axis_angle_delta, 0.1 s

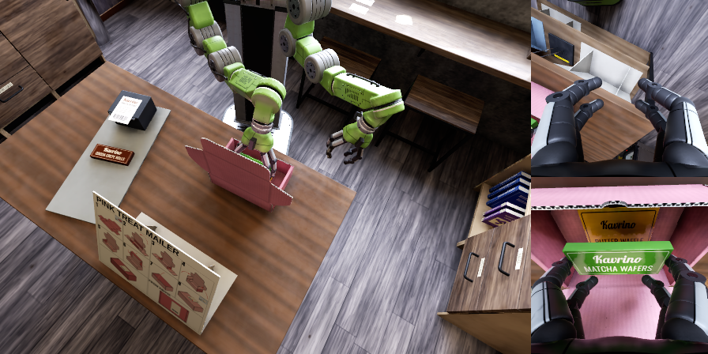R 581 117 92, 39 -11 -91, 28 96 0, 125, tips 18 -72 146, 18 68 147, -18 43 149, -18 -43 149. L 440 402 50, 14 -28 -95, 0 96 -29, 50, tips 19 33 147, 18 -33 147, -18 -33 147, -18 33 147. Base. Camera 1005 223 880, -45 -6 -89, -19 98 3

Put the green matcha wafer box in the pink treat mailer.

right position: -0.2 0.1 -2.0; gripper: 11.0; thumb: 0.0 1.2 0.3; index: 0.0 -1.7 0.4; middle: 0.0 0.4 0.0; ring: 0.0 -0.4 0.0
left position: 0.0 0.0 0.0; gripper: 5.0; thumb: 0.0 0.0 0.0; index: 0.0 0.0 0.0; middle: 0.0 0.0 0.0; ring: 0.0 0.1 0.0
base: 0.0 0.0 0.0
